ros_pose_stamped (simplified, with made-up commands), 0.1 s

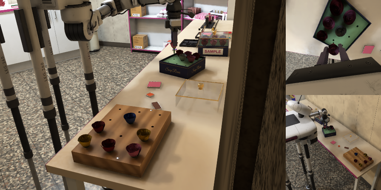R 563 307 137, 0 0 -100, 53 -85 0, 32. Base. Camera 1050 -928 510, -43 78 -44, 89 46 -6
pose: {position: {x: 0.5630, y: 0.3070, z: 0.1371}, orientation: {x: 0.961, y: 0.276, z: -0.001, w: 0.001}}
gripper: {position: 0.0320}
base: {forward: 0.0000, left: 0.0000, turn_left: 0.000}

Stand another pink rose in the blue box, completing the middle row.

pose: {position: {x: 0.5630, y: 0.3080, z: 0.1101}, orientation: {x: 0.961, y: 0.276, z: -0.001, w: 0.000}}
gripper: {position: 0.0290}
